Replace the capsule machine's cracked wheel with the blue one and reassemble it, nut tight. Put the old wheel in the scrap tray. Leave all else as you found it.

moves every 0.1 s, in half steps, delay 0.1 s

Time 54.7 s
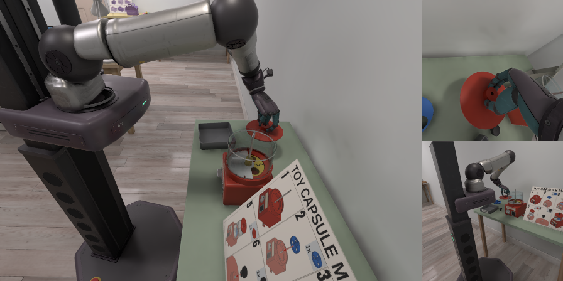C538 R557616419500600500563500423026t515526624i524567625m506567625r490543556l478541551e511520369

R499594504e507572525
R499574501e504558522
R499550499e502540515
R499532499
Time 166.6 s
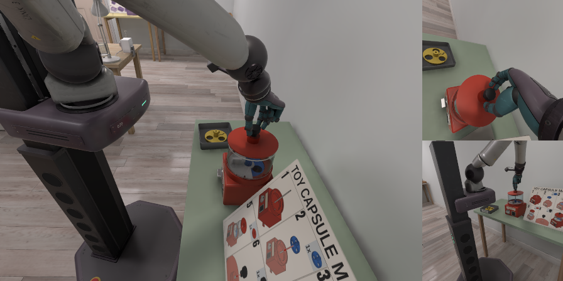C538 R533578367500600500570500572041t516518624i523575625m506574625r490542559l478540554e453479305

R499498501500474500500r500499503l500500503
R499498501500436500500t499501500r500500502l500500502
R500498500500402500500r500500502
R500498497500382500500
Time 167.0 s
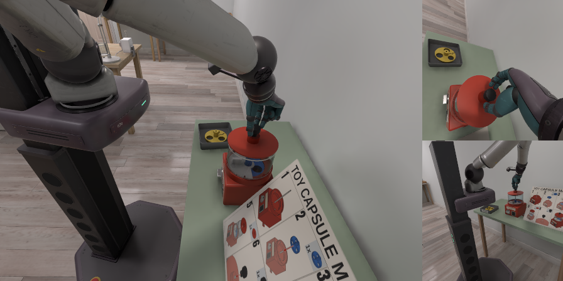C538 R533578367500600499544501590041t515519624i523574625m507575626r490541564l478540558e456493296

R499498499500370500500r500500502l501500501
R497498500501366501500l501500501
R497500503501366501500r500499501
R497500503500366503500l500499501
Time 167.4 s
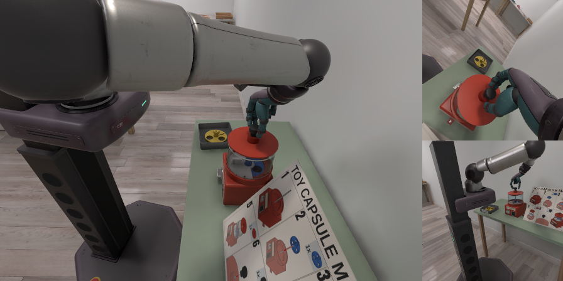C538 R533579367500600500455500589041t515519624i523574625m507575626r490540566l479540559e472512296

R497498503499366501500
R499498501499366501500
R499498501497366500500e580490587
R499498501497366500500e564446597
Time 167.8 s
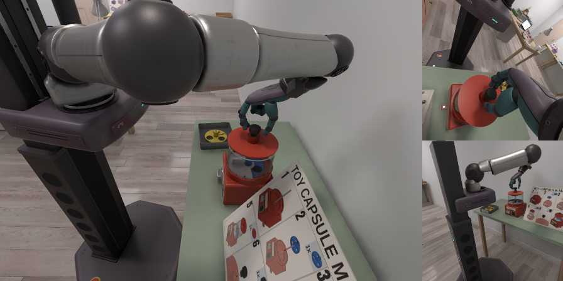C538 R533579367500600501407500537041t515519624i523574625m507575626r490540566l478539560e489515310

R497496503499366499500e545404606
R499496501499366499500e525378613
R497496500497366500500e507380607
R499496499499366501500e491396588
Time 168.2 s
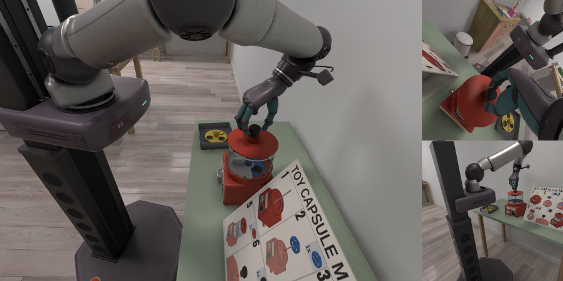C538 R533579367501600500410501456041t515519624i523574625m507575626r490540566l478539560e494496329

R497496497499366501500
R497496497500368500500
R497498497500368500500
R499498499500368500500
